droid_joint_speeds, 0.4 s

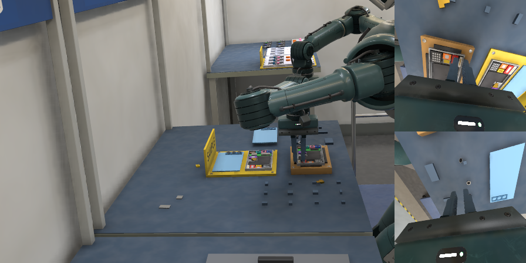R joints 106 49 -110 121 95 -77 -40, 380 -180 97, 0 0 -100, 94 34 0, 16. L joints 79 39 -93 132 -104 88 23, 301 108 42, 0 0 -100, 94 34 0, 11. Torso joints 341. Base. Camera -207 1544 592, 49 -83 -29, -87 -48 -9

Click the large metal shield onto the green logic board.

[0.00, 0.00, 0.00, 0.00, 0.00, 0.00, 0.00, 0.85, 0.05, 0.29, 0.11, -0.06, 0.12, 0.02, 0.09, 0.77, 0.000, 0.000, 0.000, 0.000]
